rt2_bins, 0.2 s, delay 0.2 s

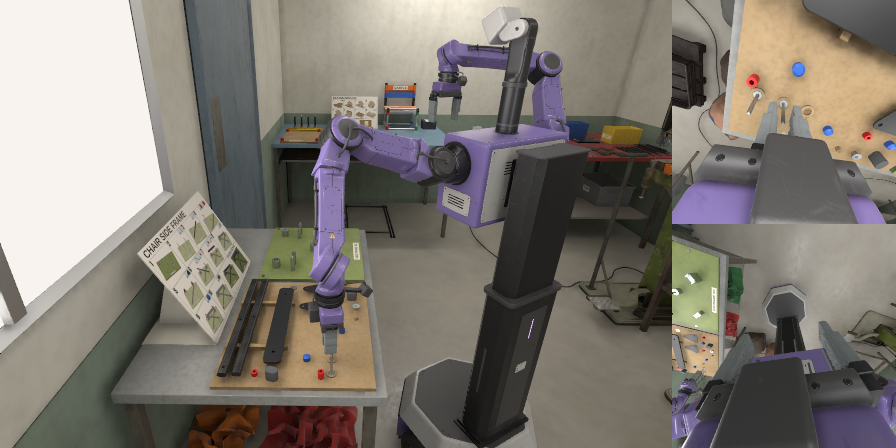R 357 -37 464, 0 0 -100, 0 -100 0, 94. L -95 657 60, 0 0 -100, 95 -32 0, 21. Base. Camera -743 992 702, 80 -43 -41, -47 -88 1

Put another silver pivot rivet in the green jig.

0 128 128 128 128 128 128 0 128 128 128 128 128 128 255 128 128 128
